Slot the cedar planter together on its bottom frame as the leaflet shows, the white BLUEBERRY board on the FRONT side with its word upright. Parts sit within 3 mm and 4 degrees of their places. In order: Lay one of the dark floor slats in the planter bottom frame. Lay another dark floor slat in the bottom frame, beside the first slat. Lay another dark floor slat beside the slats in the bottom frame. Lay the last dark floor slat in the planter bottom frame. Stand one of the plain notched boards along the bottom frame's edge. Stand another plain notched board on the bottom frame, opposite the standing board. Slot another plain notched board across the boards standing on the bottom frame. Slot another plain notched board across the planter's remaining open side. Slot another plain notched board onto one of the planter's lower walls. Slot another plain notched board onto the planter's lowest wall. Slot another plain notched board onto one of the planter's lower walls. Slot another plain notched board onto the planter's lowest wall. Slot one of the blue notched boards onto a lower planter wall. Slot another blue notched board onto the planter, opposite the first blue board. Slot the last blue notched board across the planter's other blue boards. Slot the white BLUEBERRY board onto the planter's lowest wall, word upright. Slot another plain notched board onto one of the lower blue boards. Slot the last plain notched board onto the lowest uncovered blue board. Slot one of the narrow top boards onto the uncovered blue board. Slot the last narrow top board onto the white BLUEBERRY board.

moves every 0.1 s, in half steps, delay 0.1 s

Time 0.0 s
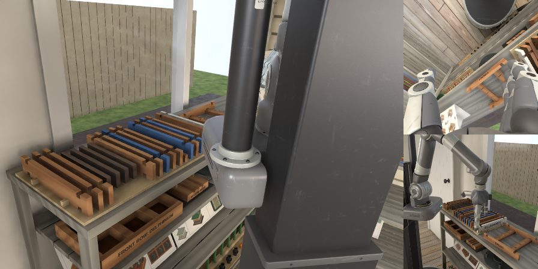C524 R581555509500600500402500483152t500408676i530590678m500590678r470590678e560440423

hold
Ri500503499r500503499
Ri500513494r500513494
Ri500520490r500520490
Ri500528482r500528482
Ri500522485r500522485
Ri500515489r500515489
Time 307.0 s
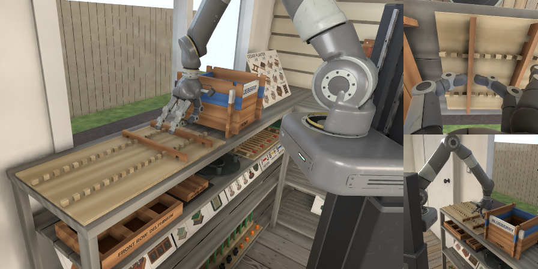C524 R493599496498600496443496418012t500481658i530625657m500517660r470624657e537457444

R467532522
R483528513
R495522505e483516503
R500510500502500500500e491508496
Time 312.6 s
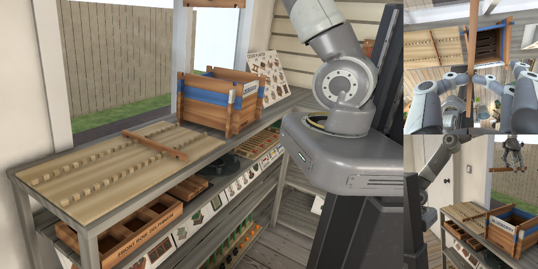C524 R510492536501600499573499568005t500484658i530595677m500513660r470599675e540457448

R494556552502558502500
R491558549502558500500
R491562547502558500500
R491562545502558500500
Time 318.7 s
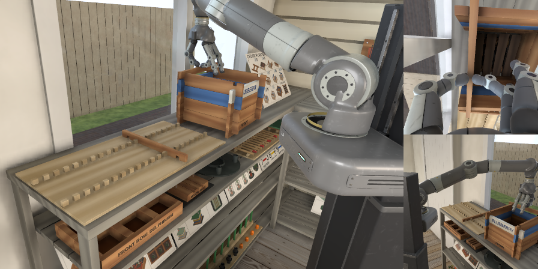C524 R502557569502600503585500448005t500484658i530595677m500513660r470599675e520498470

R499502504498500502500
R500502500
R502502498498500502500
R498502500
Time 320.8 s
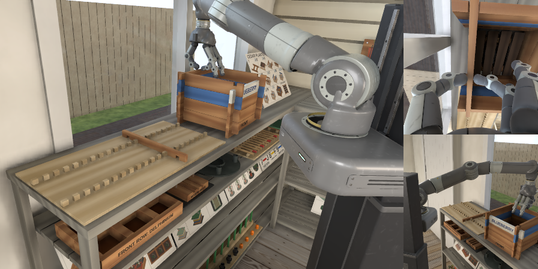C524 R502560569499600499586500448012t500481658i530601674m500516661r470602673e522499473

R500490500i500515489r500516489
R500470500i500511491r500512490
R500460498i500511491r500509493
R499462496t500501500r500504497
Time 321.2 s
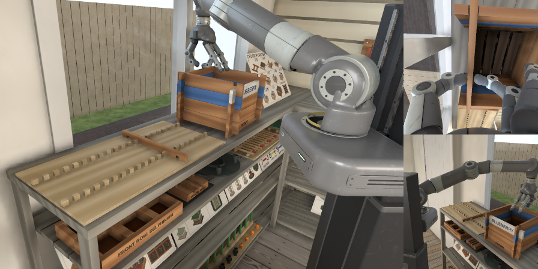C524 R502556569499600499586500448013t500481658i530619662m500517661r470621660e523498474

R499462484r500505496
R497458461r500503497
R491452433500494500500i500501499
R483448409500484500500
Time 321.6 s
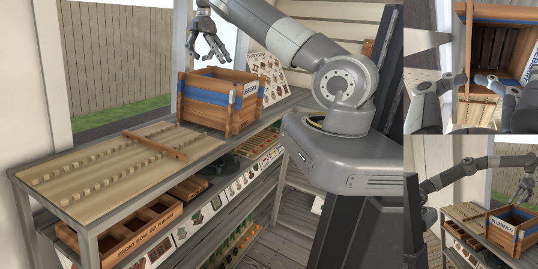C524 R502547563499600499586501449012t500481658i530624657m500517661r470624657e522493469

R480454394498472498500e465438396
R473466387498460498500e474442391
R465482385498452498500e485444389
R459498384498448498500e494452395
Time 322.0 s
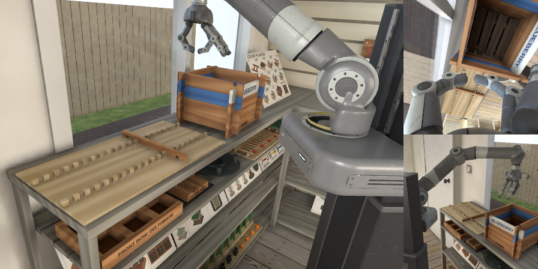C524 R496538540498600500596501471012t500482658i530625657m500517661r470625657e515478446

R455512387498448498500e499460402
R450526391498448498500e501470411
R446540398498448498500
R443552405498450498500
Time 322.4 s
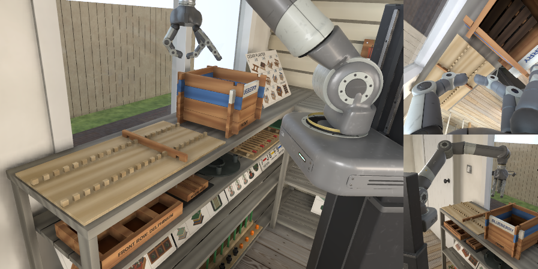C524 R486542516499600500599501511012t500482658i530625657m500517661r470625657e515469423

R441560413500450498500
R440570419500450500500
R441576427500450500500
R441582438500450500500
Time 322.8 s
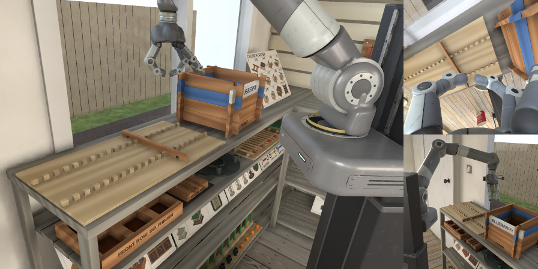C524 R473557497500600500587500549012t500482658i530625657m500517661r470625657e514468410

R442588444500450500500
R444592451500452502500
R449586460500464502500
R457578469500478502500e469540490
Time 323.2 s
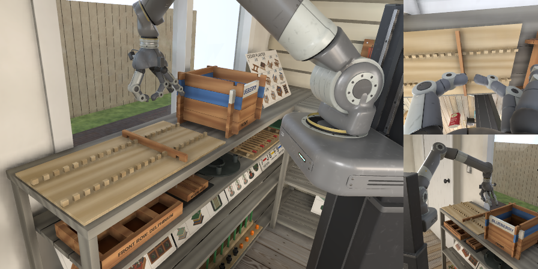C524 R460577485501600499563500577012t500482658i530625657m500517661r470625657e510473406

R465568479502488502500e473538491
R474556485e480530496
R487542493500500502500e486524499
R496530499e489516502
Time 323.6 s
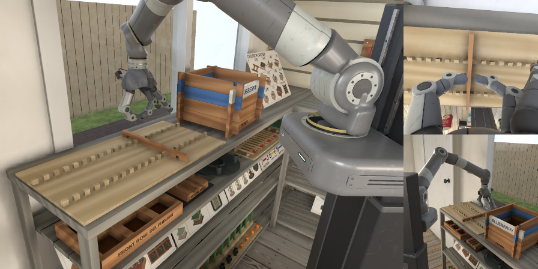C524 R453591480501600500557500582012t500482658i530625657m500517661r470625657e504481405

R498520500
R500508500
hold
hold
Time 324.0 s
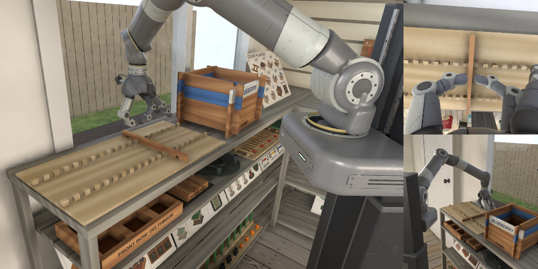C524 R453595480500600499557501582012t500482658i530625657m500517661r470625657e502484406

hold
hold
R516508489
R535518476
R547522466
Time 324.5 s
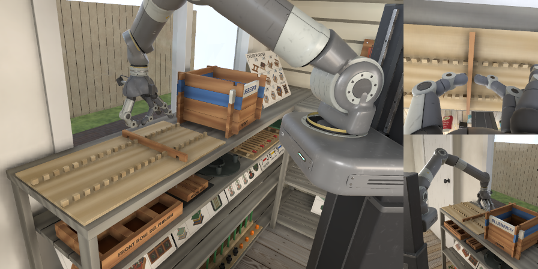C524 R455596478500600499557501582012t500482658i530625657m500517661r470625657e502483405

R552526465
R545530470502500498500
R533532478
R516528489
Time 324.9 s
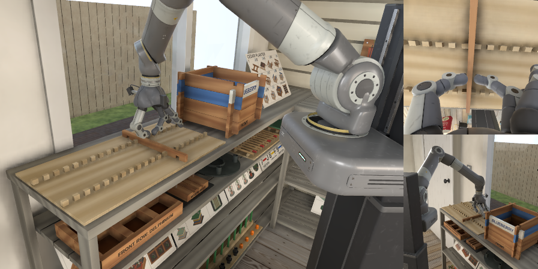C524 R465602471500600500557500582012t500482658i530625657m500517661r470625657e505479399

R507522497
R502512500
hold
R500500500
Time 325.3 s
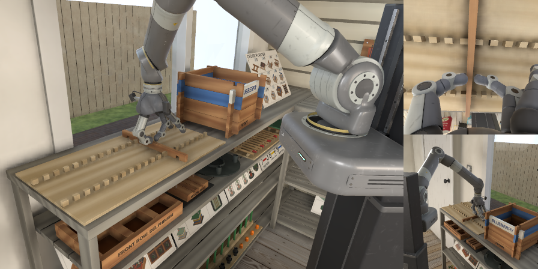C524 R467606471500600500557500582012t500482658i530625657m500517661r470625657e504481398

hold
Rt500504500m500495500
Rt500505500m500494500
hold
Rt500500499m500494499
Rt500501499i500500501m500496498r500499501
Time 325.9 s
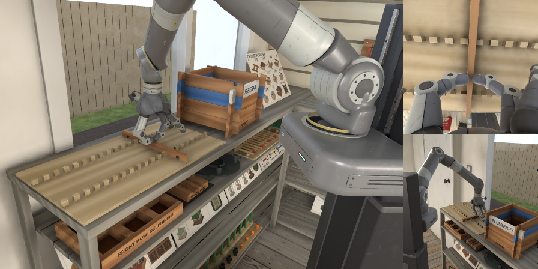C524 R467606471500600500557500582005t500484659i530625657m500513661r470625657e504481398

Rt500503497i500495504m500493495r500495504
Rt500507496i500493506m500491494r500493506
Ri500490509r500493506
Ri500493505m500490494r500492506
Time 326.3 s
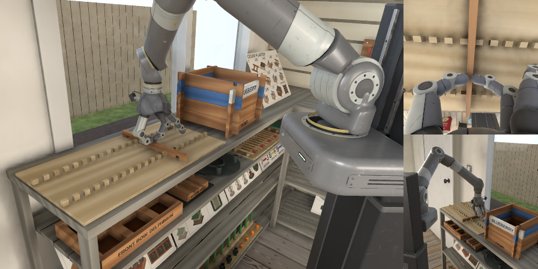C524 R467606471500600500557500582005t500483659i530618662m500512661r470621660e504481398

Rt500507496i500495504r500492506
Ri500494504r500492506
Ri500493505r500492505
Ri500495503r500492505
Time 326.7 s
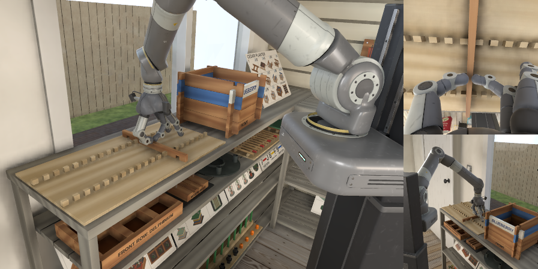C524 R467606471500600500557500582005t500483659i530611668m500512661r470612667e504481398

R500496500r500492505
R500478500i500501499r500492505
R502456500
R508428502
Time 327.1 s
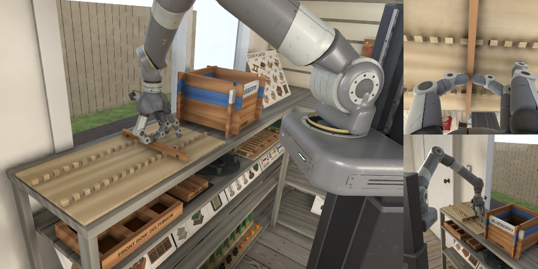C524 R467604471500600500557500582005t500483659i530602674m500512661r470603673e505480398

R518406503500498500500
R533396506498488500500
R549394511498476500500
R561400520498464498500
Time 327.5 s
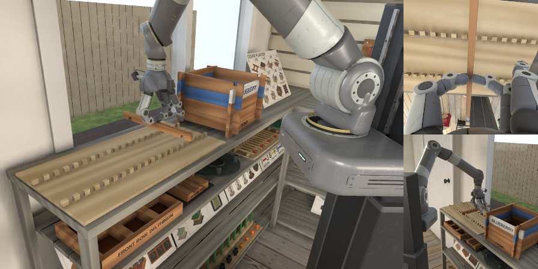C524 R471585471500600500554500584005t500483659i530603673m500512661r470599675e515468397

R571406524500454498500e580432519
R577414531500450498500
R583422534498450498500
R587428543498450498500
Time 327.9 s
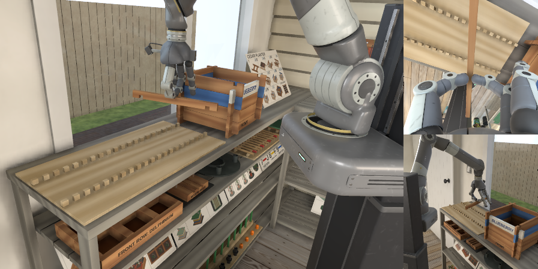C524 R486564476499600501524499597005t500483659i530603673m500512661r470599675e533451401

R591434548498450498500
R589440554498450498500
R590448560500450498500
R591458566500450498500
